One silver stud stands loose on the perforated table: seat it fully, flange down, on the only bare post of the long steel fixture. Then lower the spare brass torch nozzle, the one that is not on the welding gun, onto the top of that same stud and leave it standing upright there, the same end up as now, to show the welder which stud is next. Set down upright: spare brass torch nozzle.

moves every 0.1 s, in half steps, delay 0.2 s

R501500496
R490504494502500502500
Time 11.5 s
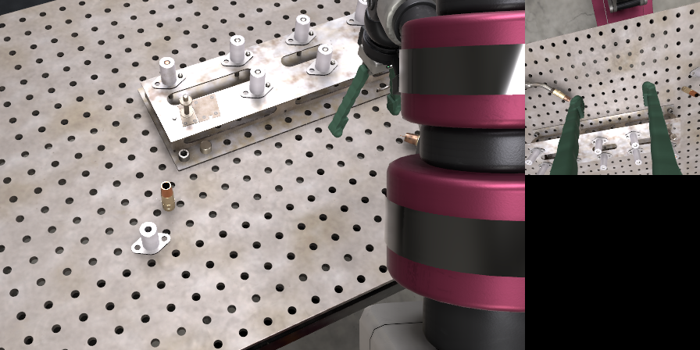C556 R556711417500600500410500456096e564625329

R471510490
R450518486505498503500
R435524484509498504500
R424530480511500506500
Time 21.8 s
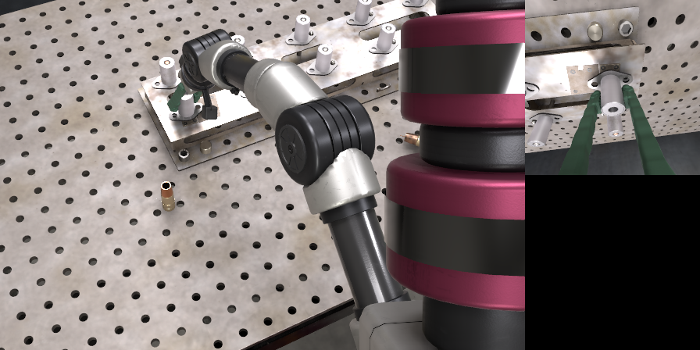C556 R475763470475589538416500446032e535669372

R503512495
R503498495500500500500
hold
hold
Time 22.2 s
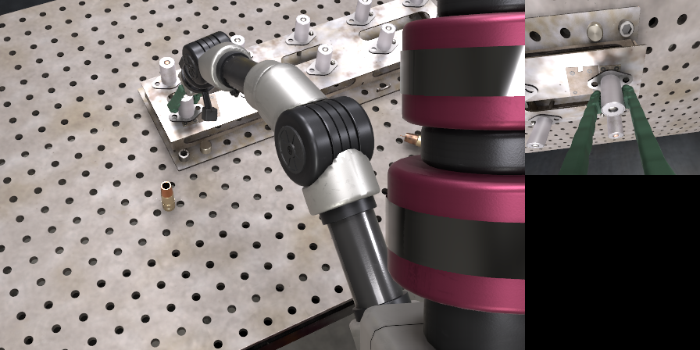C556 R475764470475589538416500446032e535669372

hold
hold
hold
R501498496500500500526
hold
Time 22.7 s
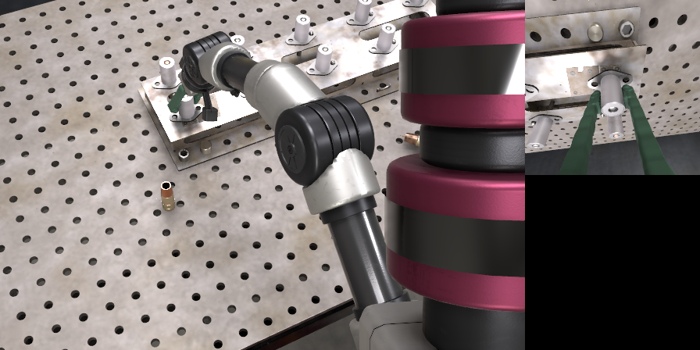C556 R475764470475589538416500446032e535669372

hold
hold
R503494495
R506478490
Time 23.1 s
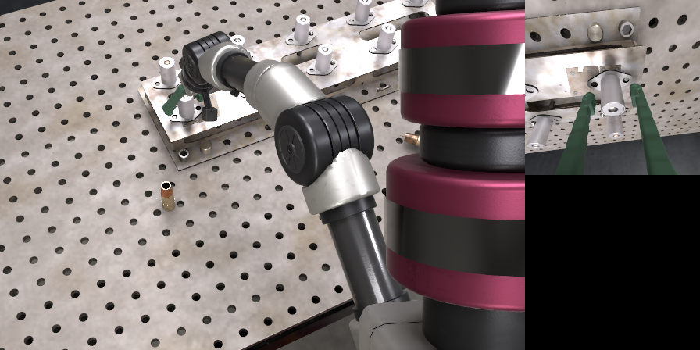C556 R475764470475589538416500446058e535669372

R509456484
R511432475
R511424467500498500500
R506432443
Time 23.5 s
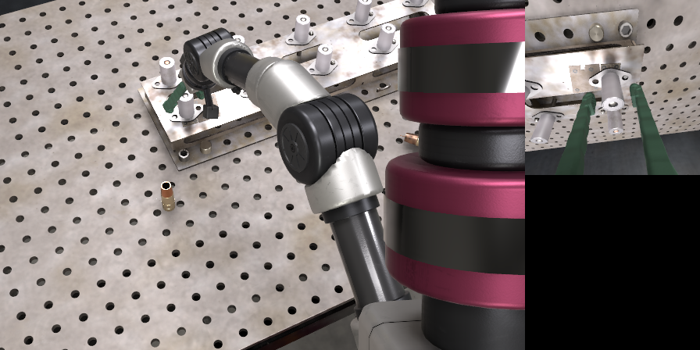C556 R476758468475589538416500446058e537663369

R501448420500496500500
R491468402
R483490395498496498500
R481502396498496498500
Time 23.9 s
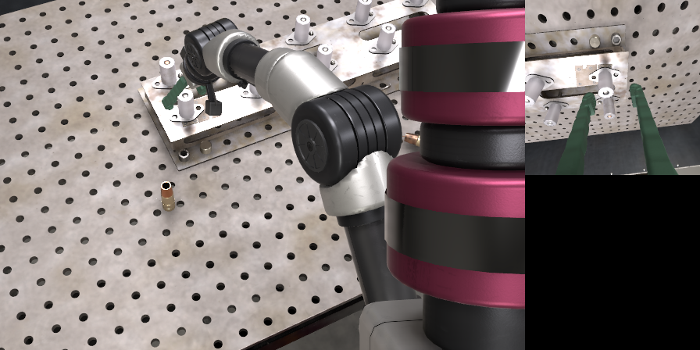C556 R476745455474588539417500444058e540648357

R481508396498496498500
R484518399498496500500
R486534409500496500500
R489548433
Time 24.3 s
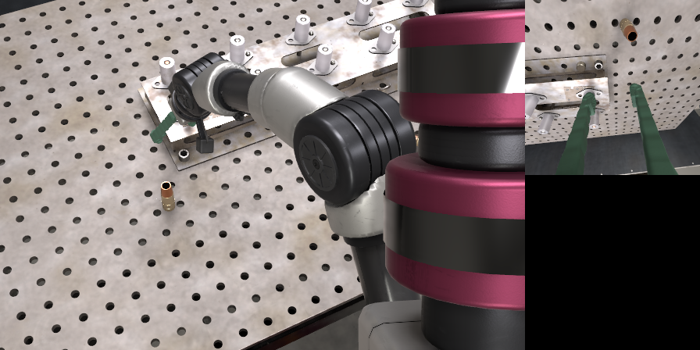C556 R472746432473589537419500442058e538639344

R494554454498498498500
R497546476498498498500
R500536490
R501518494
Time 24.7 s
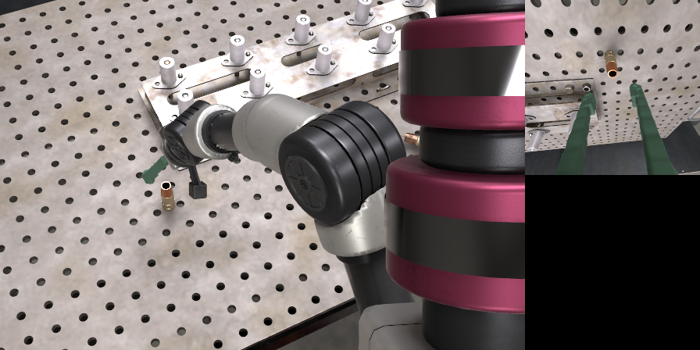C556 R470756420473589536420500440058e533639342

hold
hold
hold
R498516500
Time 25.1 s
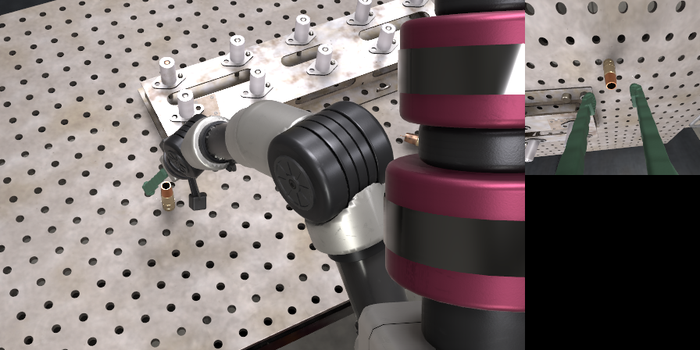C556 R470760419473589536420500440058e532640343

R497534505
R493550508
R492556508
R495556503
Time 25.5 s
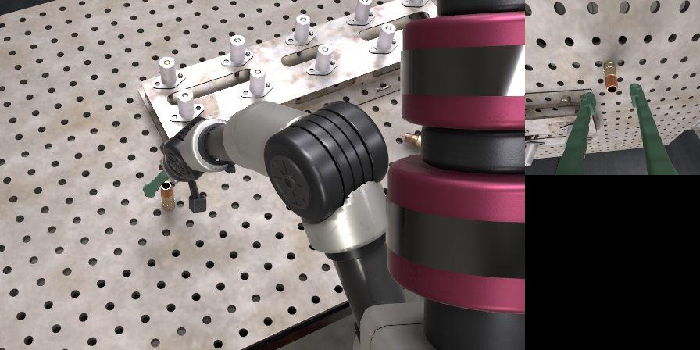C556 R469765420473589536420500440058e529644346

R498550500
R500538498
R500524498
R502512498
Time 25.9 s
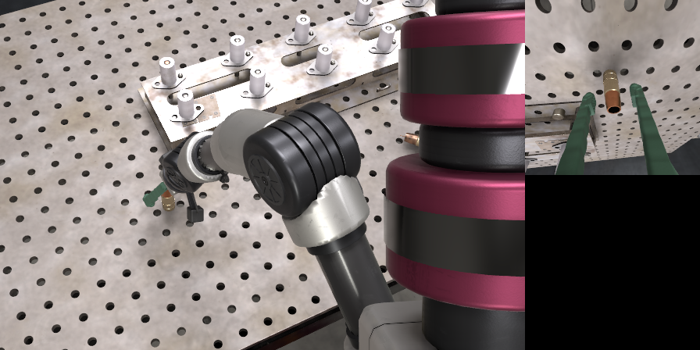C556 R468777421473589536420500440058e524650350

hold
hold
R501498496500500500460
R501498496500500500460
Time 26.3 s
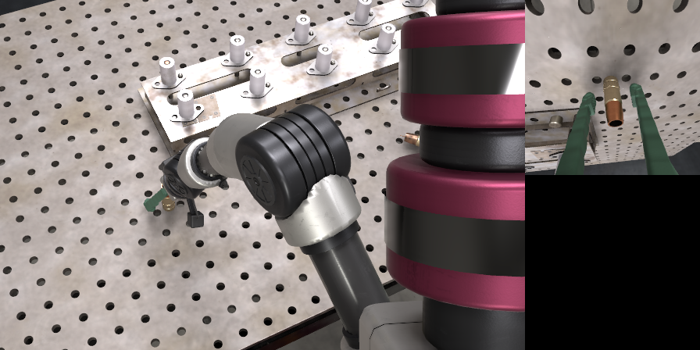C556 R468780422473589536420500440058e523651351

R502498498502500500460
R500498498502500500480
hold
hold
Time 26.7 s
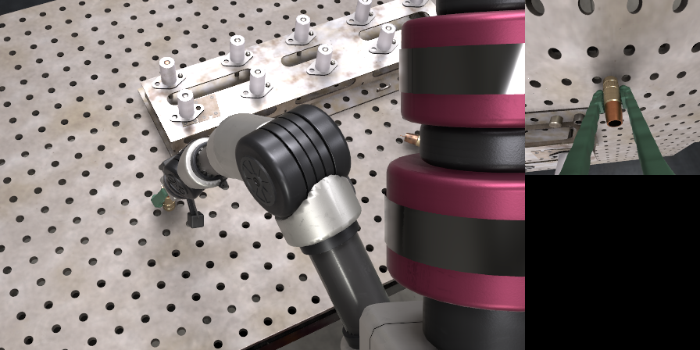C556 R468779422473589537420500440022e522651350

hold
hold
R502484498
R502466502
R504448509500502500500
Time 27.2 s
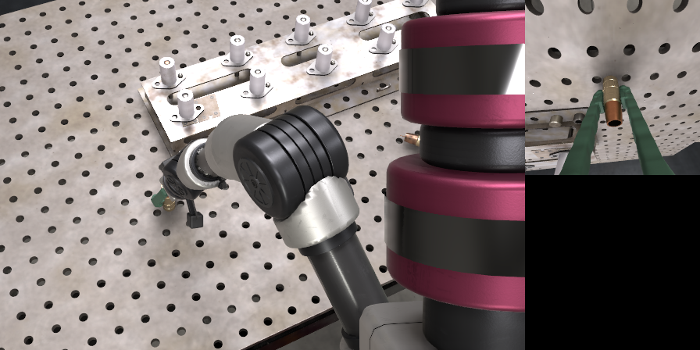C556 R468779422473589537420500440021e523651350

R504436518500504500500
R505428532500506500500
R508422545500506500500
R511420557500508500500
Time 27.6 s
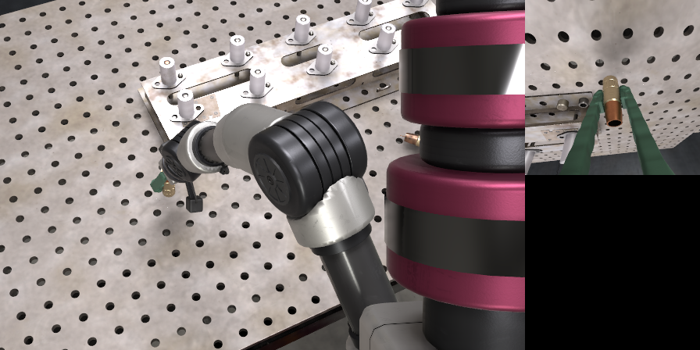C556 R469766426474589537418500442021e528646348

R512422563500508502500
R511426569500508502500
R512432573500508500500
R513442579500510500500
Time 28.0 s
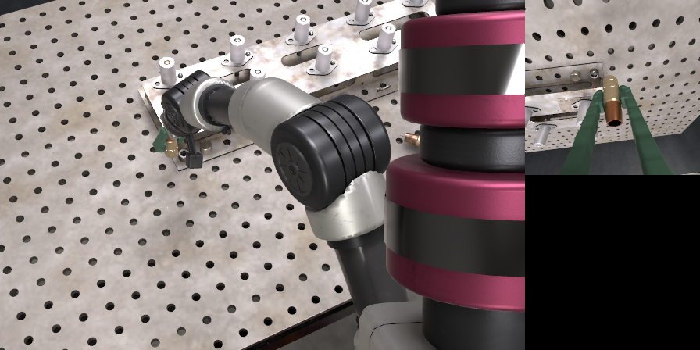C556 R471750440476589538415500447021e534645350

R515456585502508500500
R515474587502508500500
R513492579502506502500
R512508563
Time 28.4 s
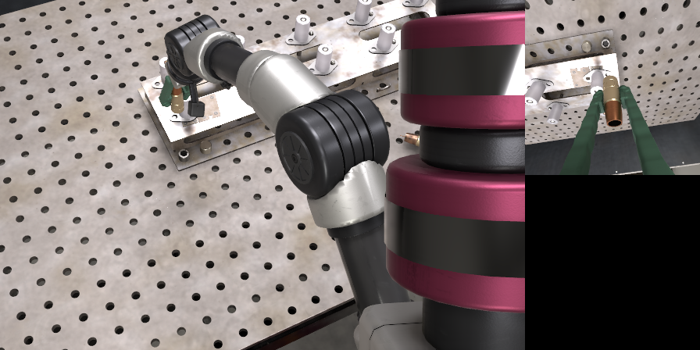C556 R473740459479590539412500453021e534653359

R509520543
R504524520
R503522503
R503510495
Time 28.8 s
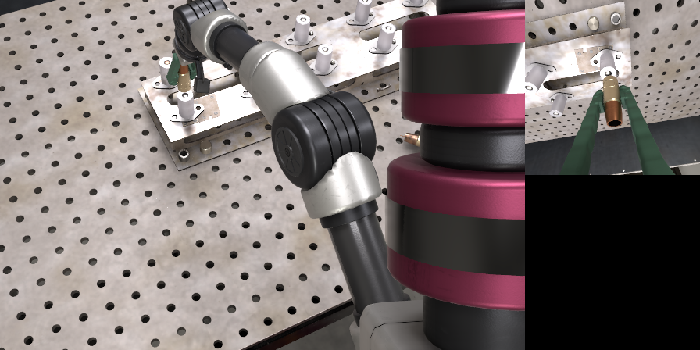C556 R475744470479589539411500454021e533662367

hold
R501498496
hold
hold
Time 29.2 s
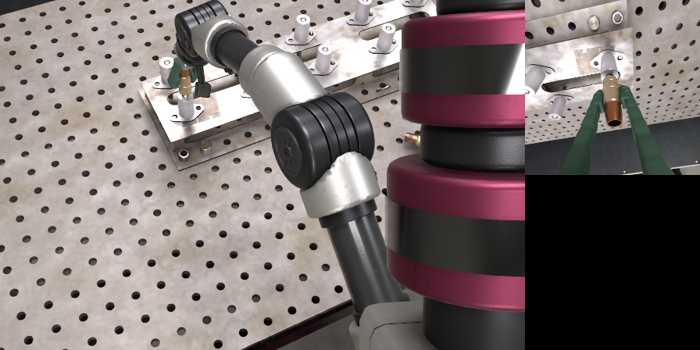C556 R475746470479589540411500454021e533662367

R501502496
R501510496
R501512496
R503510495
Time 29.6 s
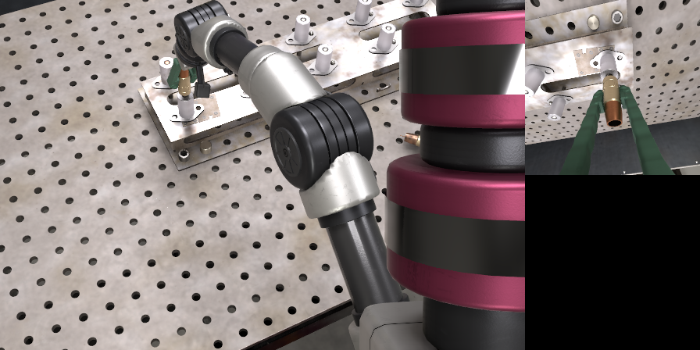C556 R475747470479589540411500454021e533663367

R503506495
R503504495
hold
hold
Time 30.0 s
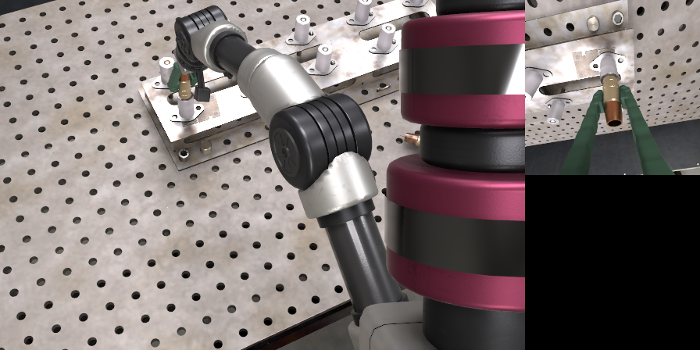C556 R475749470479589540411500454021e533663368

R501500496500500498540
R501500496500500498540
R501500496500500500540
R503498495500500502534
hold
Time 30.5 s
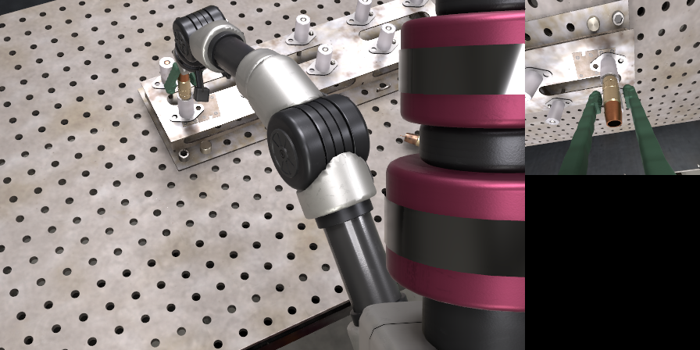C556 R475750470480589540411500454061e532664368

hold
hold
hold
R504490491
R509478484
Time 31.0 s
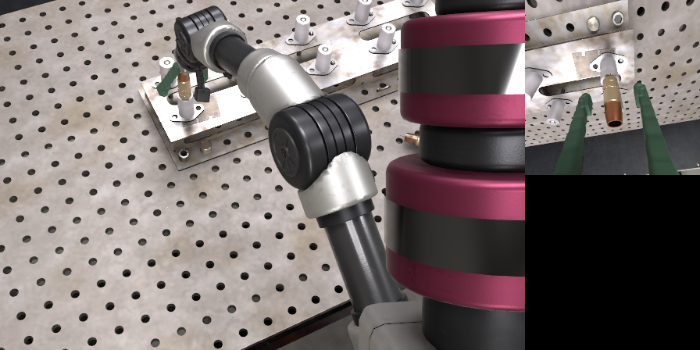C556 R475749470479589540411500454070e533664368

R513464475
R516454470
R517448466
R520440459
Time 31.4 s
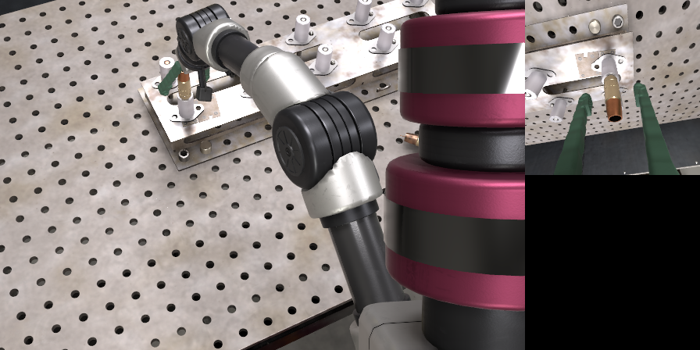C556 R477744467479589540411500454070e535657363

R522438458
R520442461
R515454468
R512460473
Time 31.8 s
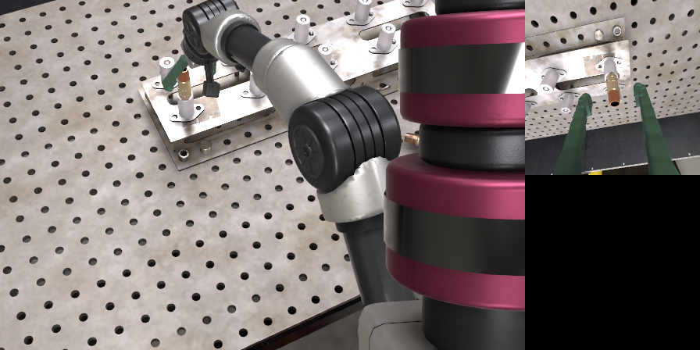C556 R480732459479589541411500454070e539646355

R510472481
R506488489
hold
hold
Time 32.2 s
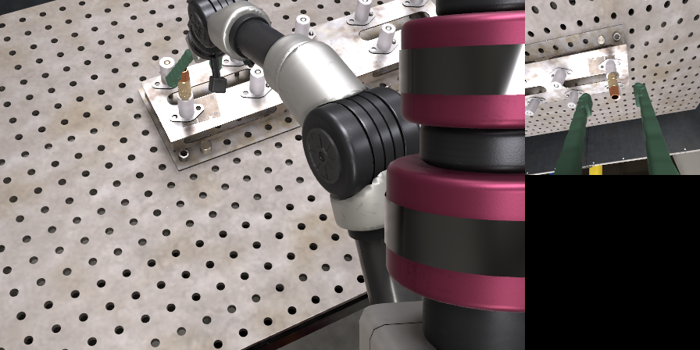C556 R483725455479589540411500454070e542642351

hold
hold
hold
hold
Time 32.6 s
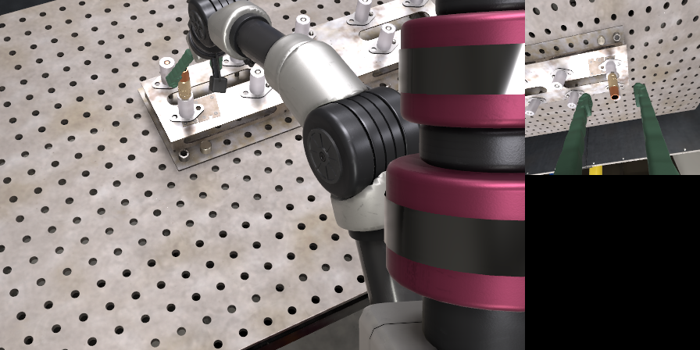C556 R483725455479589540411500454070e541642351

hold
hold
hold
hold
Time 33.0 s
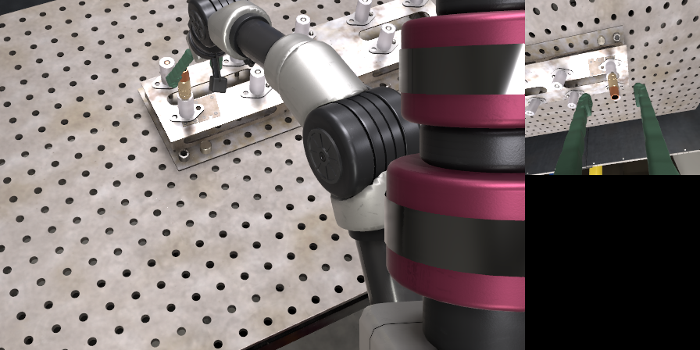C556 R483725455479589540411500454070e541643351

hold
hold
hold
hold
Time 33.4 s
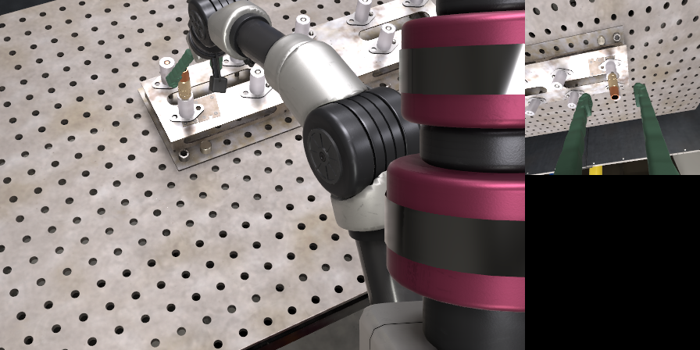C556 R483725455479589540411500454070e541643351

done
